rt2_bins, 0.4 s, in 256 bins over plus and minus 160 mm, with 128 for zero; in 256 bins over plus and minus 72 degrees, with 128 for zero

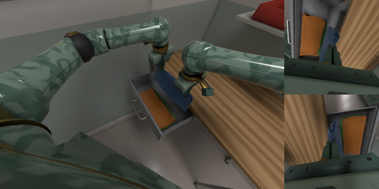R 507 -20 913, 19 -13 -97, -83 51 -23, 4. L 607 134 913, 17 -13 -98, 83 -52 21, 3. Base. Head 26 54. Camera 156 32 1303, 52 25 -81, 44 -90 0

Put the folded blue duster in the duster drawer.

0 129 136 94 132 134 120 245 139 130 94 132 133 120 245 128 128 128 128 128
